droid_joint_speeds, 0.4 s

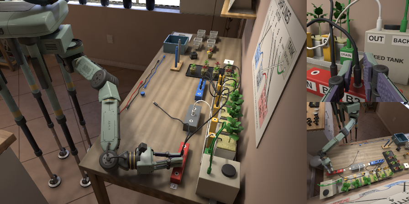R joints 50 100 131 50 143 88 -114, 719 -632 65, 100 0 -3, 0 -100 2, 17. Torso joints 585. Base. Camera 610 -1104 724, 4 78 -63, 100 -6 -1

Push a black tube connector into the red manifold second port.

[0.00, 0.00, 0.00, 0.00, 0.00, 0.00, 0.00, 1.00, 0.000, 0.000, 0.000, 0.000]
